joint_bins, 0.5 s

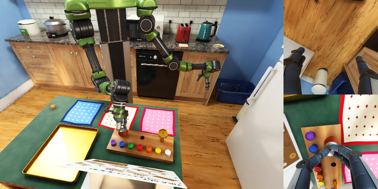R joints -17 22 101 -27 -93 -142, 606 -111 904, 0 1 -100, -87 49 1, 6, tips 0 -13 145, 12 7 145, -12 13 147. L joints 65 31 64 -38 -110 -74, 253 740 772, 0 0 -100, -100 0 0, 126, tips 0 75 145, 12 -74 147, -12 -74 147. Torso joints 561. Base. Camera 1105 -160 1534, -74 25 -63, 32 95 0

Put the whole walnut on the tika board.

128 128 129 128 128 128 64 128 120 128 128 139 129 128 135 128 128 128 128 128 128 128 255 128 128 128 128 128 128 128 128 128 128 128 128 128
